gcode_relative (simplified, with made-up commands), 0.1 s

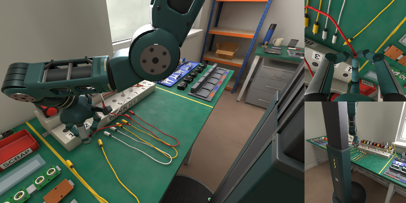R 365 178 74, 0 -1 -100, -2 100 -1, 12, tips 0 -14 152, 12 7 152, -12 7 151. Base. Camera 7 304 442, 48 -66 -58, -80 -60 2

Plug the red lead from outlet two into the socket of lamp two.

G91 G1 X-1.0 Y-17.0 Z15.9 A0.2 B0.1 C3.1 S0.0
M100 (thumb) 0.0 1.2 -0.8
M100 (index) -0.6 -1.4 0.1
